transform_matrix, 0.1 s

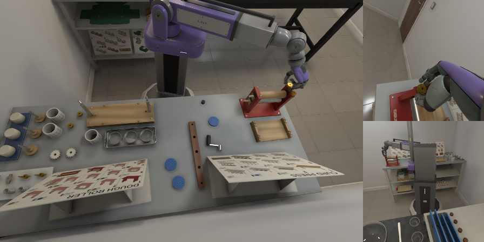R 262 690 1035, 1 -2 -100, 47 88 -1, 29, tips 15 25 122, 24 68 123, 6 69 122, -8 30 71, -18 31 63. Base. Camera 903 176 1705, -44 -1 -90, -16 98 7
matrix: -0.884 0.467 0.005 0.262 0.467 0.884 -0.017 0.690 -0.012 -0.013 -1.000 1.035; gripper: 0.029; thumb: 0.015 0.025 0.122; index: 0.024 0.068 0.123; middle: 0.006 0.069 0.122; ring: -0.008 0.030 0.071; little: -0.018 0.031 0.063
base: 0.000 0.000 0.000

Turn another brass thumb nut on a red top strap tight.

matrix: -1.000 0.011 0.004 0.262 0.011 1.000 -0.009 0.690 -0.004 -0.009 -1.000 1.036; index: 0.024 0.069 0.123; middle: 0.006 0.069 0.123; ring: -0.008 0.031 0.077; little: -0.018 0.032 0.070
